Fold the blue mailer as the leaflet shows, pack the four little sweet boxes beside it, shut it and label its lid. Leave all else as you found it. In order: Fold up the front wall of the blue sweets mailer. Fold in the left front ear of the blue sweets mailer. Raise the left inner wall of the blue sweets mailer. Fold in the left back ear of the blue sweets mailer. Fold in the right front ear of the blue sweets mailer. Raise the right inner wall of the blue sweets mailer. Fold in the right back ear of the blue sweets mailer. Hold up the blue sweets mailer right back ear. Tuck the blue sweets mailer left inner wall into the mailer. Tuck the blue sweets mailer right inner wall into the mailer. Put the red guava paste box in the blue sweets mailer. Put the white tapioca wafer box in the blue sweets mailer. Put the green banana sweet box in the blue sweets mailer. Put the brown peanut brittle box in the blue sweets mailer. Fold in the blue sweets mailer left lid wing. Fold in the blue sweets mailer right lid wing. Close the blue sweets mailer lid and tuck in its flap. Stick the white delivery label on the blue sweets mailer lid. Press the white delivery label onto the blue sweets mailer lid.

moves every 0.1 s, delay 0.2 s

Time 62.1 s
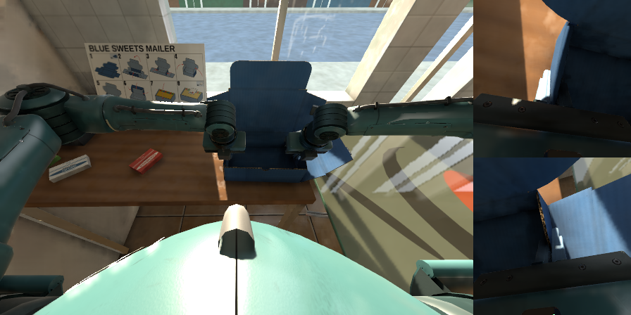C548 R550600341500592539600500499002e616528290 L494598342501593538600500497008e420540311 E500549

L494498500510500510500e513488504
L494497500512501512500e514488505
L494499501511501510500
L495506500507501506500
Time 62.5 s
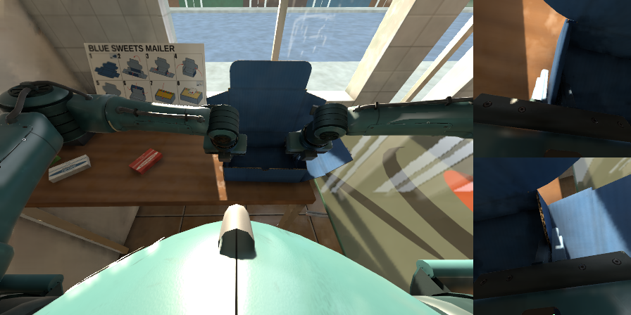C548 R550601341499592538600501500003e616528290 L493598342493588546600510498016e424537313 E500549

L497511500
L497515500
L497519500499499502496
L497519500
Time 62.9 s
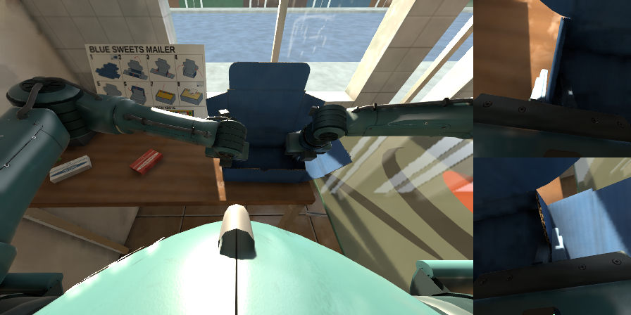C548 R550601341499592538600501500002e616528291 L493598342489583554599515497018e425538313 E500549

L497518500500500503510
L496518500500500503503
L497518500
hold
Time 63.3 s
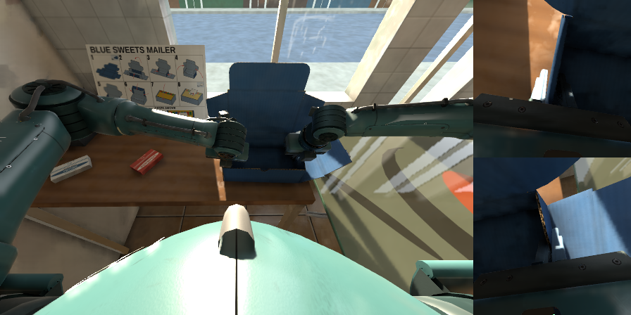C548 R550601341499592539600501500002e616528291 L493600342488584553599515497023e425539313 E500549

hold
hold
hold
hold
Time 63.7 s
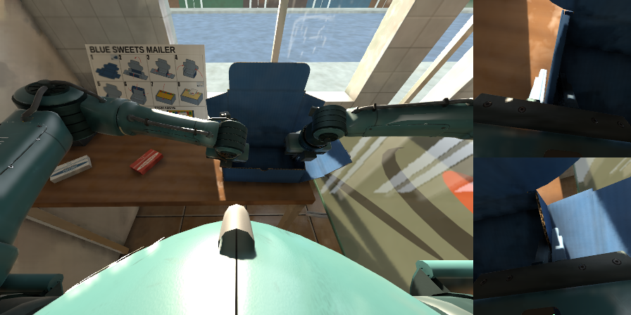C548 R550601341499592539600501500002e616528291 L493600342487585551599516497021e426539313 E500549

R501504499498500500490 L500508502503500496497
R500503499498500500528 L503504502503500491500
R500502499 L504502502503500489496
R500500498 L505500502503500489481
